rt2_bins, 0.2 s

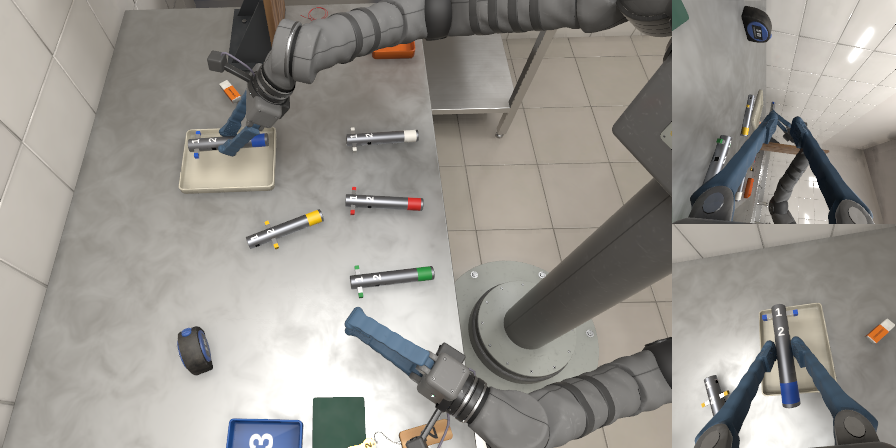R 664 -483 95, 56 -21 -80, -36 -93 0, 24. L 605 -57 129, 50 -87 0, 0 0 100, 22. Camera 694 93 801, -17 -42 -89, -91 42 -2

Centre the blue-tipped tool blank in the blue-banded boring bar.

0 130 106 114 128 127 124 255 128 128 128 128 128 128 211
